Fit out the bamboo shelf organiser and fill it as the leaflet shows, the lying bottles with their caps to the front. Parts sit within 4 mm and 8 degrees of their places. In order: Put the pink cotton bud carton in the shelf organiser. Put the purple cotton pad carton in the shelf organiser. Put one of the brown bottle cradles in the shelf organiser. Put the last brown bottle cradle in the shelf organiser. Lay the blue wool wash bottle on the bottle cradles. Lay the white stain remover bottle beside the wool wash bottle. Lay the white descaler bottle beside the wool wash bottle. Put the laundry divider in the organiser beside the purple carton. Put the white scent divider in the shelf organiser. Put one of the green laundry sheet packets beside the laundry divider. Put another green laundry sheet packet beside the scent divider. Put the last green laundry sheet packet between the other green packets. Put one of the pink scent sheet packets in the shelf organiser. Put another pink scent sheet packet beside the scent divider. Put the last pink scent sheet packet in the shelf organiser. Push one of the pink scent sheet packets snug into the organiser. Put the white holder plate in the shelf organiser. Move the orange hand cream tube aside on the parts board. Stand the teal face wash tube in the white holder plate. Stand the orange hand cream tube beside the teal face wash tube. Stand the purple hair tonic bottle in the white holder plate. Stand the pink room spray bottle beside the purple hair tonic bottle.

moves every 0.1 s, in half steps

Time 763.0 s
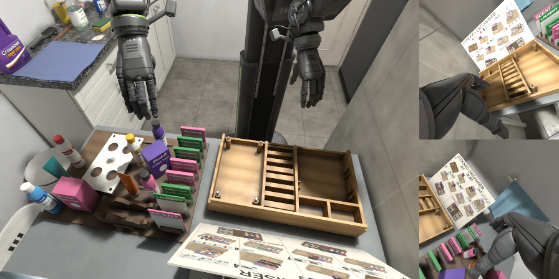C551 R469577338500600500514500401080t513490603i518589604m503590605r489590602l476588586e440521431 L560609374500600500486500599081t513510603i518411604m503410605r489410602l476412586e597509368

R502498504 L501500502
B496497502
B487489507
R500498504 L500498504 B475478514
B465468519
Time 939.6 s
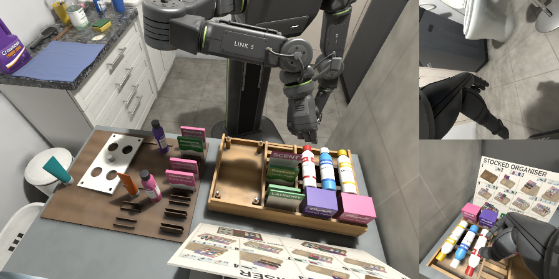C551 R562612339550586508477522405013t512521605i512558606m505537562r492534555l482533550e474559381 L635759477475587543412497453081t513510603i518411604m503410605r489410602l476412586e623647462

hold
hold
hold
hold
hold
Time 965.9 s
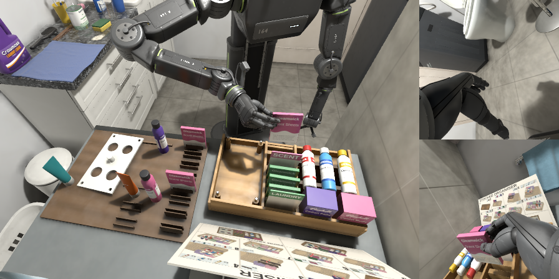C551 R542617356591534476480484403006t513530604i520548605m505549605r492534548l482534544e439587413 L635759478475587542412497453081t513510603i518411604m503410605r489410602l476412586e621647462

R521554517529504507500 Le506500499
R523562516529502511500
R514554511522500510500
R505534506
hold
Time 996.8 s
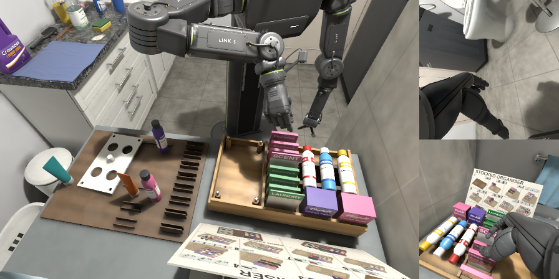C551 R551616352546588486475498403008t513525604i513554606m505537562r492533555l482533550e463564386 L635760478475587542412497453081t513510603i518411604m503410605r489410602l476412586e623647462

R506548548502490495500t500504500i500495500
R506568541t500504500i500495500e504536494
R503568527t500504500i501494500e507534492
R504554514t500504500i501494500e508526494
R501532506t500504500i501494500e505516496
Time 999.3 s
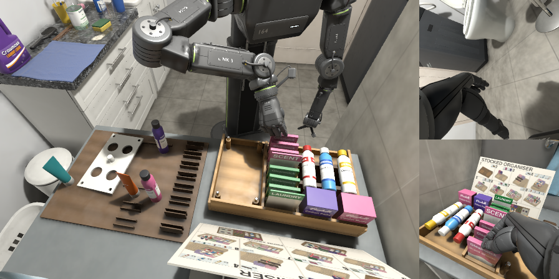C551 R552632357549587490480500402000t513534605i515543605m505537559r492535553l482533548e463573386 L635760478475587542412497453081t513510603i518411604m503410605r489410602l476412586e623647462

hold
R500494500
R499486503
R499474503m500500501
R499462503r500500501
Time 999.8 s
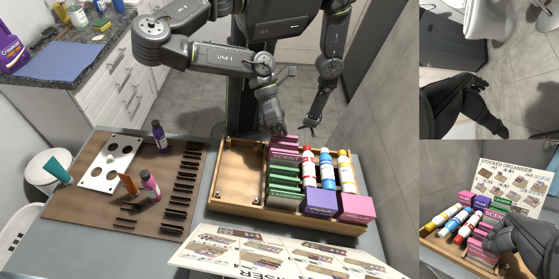C551 R551629357549587490480500402000t512533605i514542605m505537559r492535552l483533547e462572386 L635760478475587542412497453081t513510603i518411604m503410605r489410602l476412586e623647462

R501454502l500500501
R501454502e493472503
R501464502e497476503
Rt500503498i500497499 Le496500500
R501492502
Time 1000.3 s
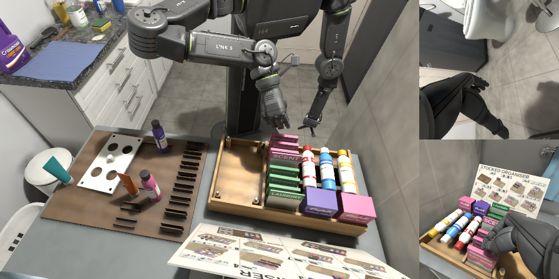C551 R551622357549587490480500402000t512533605i514542605m505537560r492534553l482533548e461568387 L635760478475587542412497453081t513510603i518411604m503410605r489410602l476412586e623647462

Ri501497499
R501498502
Rm500500499r500500499l500500499
Rt500503499i500501500m500499500
Rt500493502i499511503m499499510
Rt500478503i500528504m499506528r500500501l500500501
Rt500467501i502540501m499537543
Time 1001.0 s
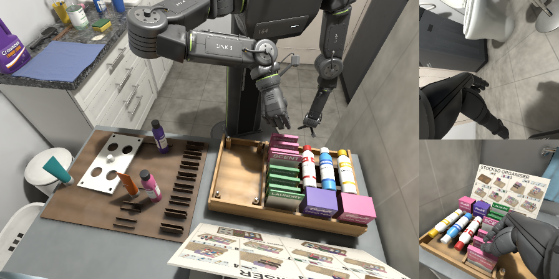C551 R551622357549587490480500402005t512525606i514551607m504535571r492534553l482533548e461568387 L635760478475587542412497453081t513510603i518411604m503410605r489410602l476412586e622647462

Rt501467498i505535498m501550535r499500502
Rt501475496i504523496m501541517l500500502
Ri503512497m501521502
Rt500494498i502506498m500510499r500500501
hold
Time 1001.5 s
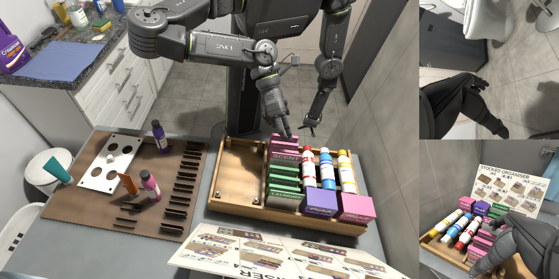C551 R551622357549587490480500402080t513490603i519589604m505585605r491534555l482533550e461568387 L635760478475587542412497453081t513510603i518411604m503410605r489410602l476412586e622647462

Rr500499501
Rm500502500
hold
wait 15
R489484500t500508501i500494501m500497500
R475470498t500513501i500488501m500491500
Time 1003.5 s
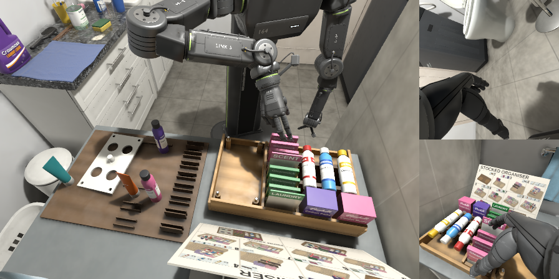C551 R551621357549587490480500402080t513494604i520585605m505588605r491533556l482533550e461567387 L635760478475587542412497453081t513510603i518411604m503410605r489410602l476412586e622647462

R445470494500498504500t500516501i500486501m500488500
R414482490501496508500t500514500i500488500m500488500
R388494485501494513500t500513500i500488500m500488500
R374498484501494513500t500512500i500489500m500488500
R367498483499496513500t500507500i500490500m500488500
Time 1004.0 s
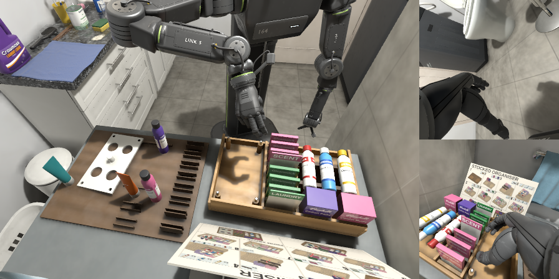C551 R530618353543590492483499401040t513515604i520566605m505569605r491533556l482533550e446568401 L635759478475587542412497453081t513510603i518411604m503410605r489410602l476412586e622647462

R365498484499496513500t500505500i500495500m500490500
R365500484501496513500i500496500m500495500
R366500486501496513500t500501500m501500500
R365500488501496513500t500502500i500497500m500500499r500500498l500500499
R367498492500494515500t499500500i500499500m500499500r501500500l501500500
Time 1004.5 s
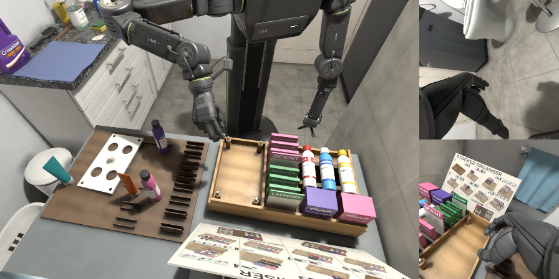C551 R501618350536593494487498401030t513518604i520560605m505563605r491534555l482533550e433573424 L635759478475587542412497453081t513510603i518411604m503410605r489410602l476412586e622647462

R366498495500494515500t500502500i500499500m500497500r500500499l500500499e481528585
R367498497500494515500t499500500i500501500m500498501r500500501l500500501
R366500499500496515500t500500501m500499500
R366500504500496515500t500499500
R366498506500494515500
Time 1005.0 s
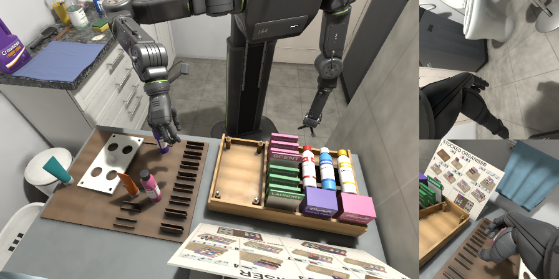C551 R472618348526596495491497400030t512518605i520560605m505560605r492533556l482533550e429578441 L635759478475587542412497453081t513510603i518411604m503410605r489410602l476412586e622647462

R366498510502494514500e498516545
R367498512502494514500e499516538
R368500514500496515500e501514532 Le498500501
R367500516500496515500e501510526
R368502518501494517500e502506519
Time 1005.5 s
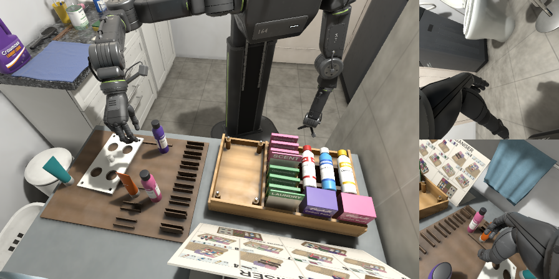C551 R442619350517599497495497400030t512518604i520560605m505560605r492534556l482533551e429581449 L635759478475587542412497453081t513510603i518411604m503410605r489410602l476412586e623647462

R370514519502494519500e501506513 Le498500501
R377530518501492522500
R389558517
R408582515
R432602511500500504500
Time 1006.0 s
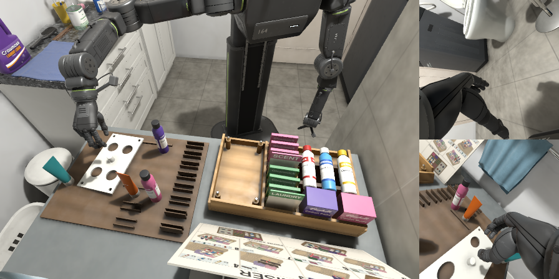C551 R418629353507600498500498400030t512518604i520560605m505560605r492534556l482533551e429582450 L635759478475587542412497453081t513510603i518411604m503410605r489410602l476412586e622647462

R458610508e502508484
R480596505e502510479
R495572502e502510484 Le500500500
R501542502
hold
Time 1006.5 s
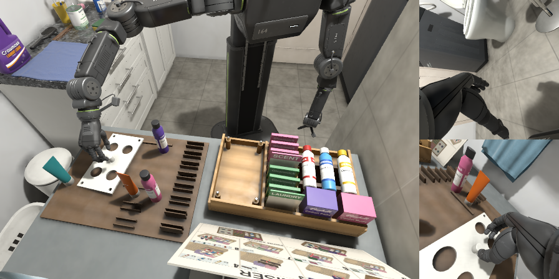C551 R414646354506600498499498400030t512518604i520560605m505560605r492534556l482533551e429583447 L635759478475587542412497453081t513510603i518411604m503410605r489410602l476412586e622647462

hold
hold
R502512505501500502500
R503526507
R503534507
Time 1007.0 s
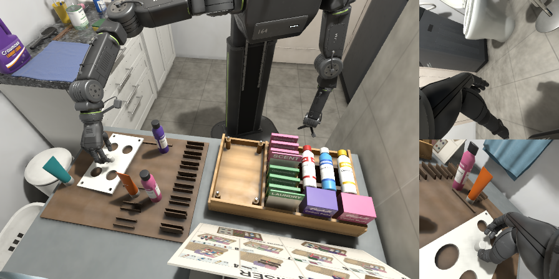C551 R414649354505600498499498400030t512518604i520560605m505560605r492534556l482533551e429583446 L635759478475587542412497453081t513510603i518411604m503410605r489410602l476412586e622647462

R502532505
R502522504
hold
hold
Rt500503500i500497500m500498500
Rt500505500i500494500m500495500
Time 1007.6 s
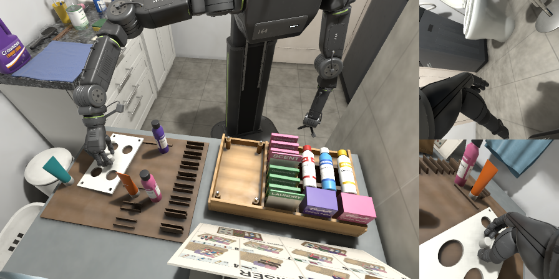C551 R414653355505600498499498400029t512518604i520560605m505560605r492534556l482533551e430584445 L635759478475587542412497453081t513510603i518411604m503410605r489410602l476412586e622647462

Rt500505500
Rt500505500i500494500m500495500
Rt500504500i500494500m500495500
Rt500504500i500494500m500495500
Rt500504500i500494500m500495500
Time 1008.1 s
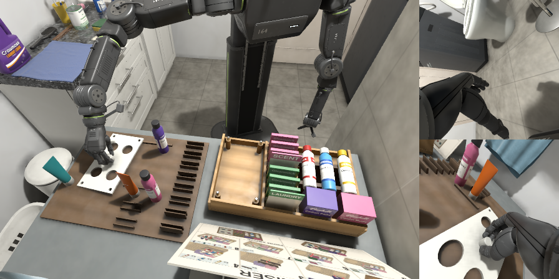C551 R414653355505600498499498400014t513525605i520551606m505552605r492534556l482533551e430584445 L635759478475587542412497453081t513510603i518411604m503410605r489410602l476412586e622647462

Rt499500500i500499500m500495500
Rt500503499i499497499m500499499r500500499l501500499
Rt500505499r500500498l501500498
R501494502t501505499
R501472502i500498499r500500498l500500498
R501446502r500501498
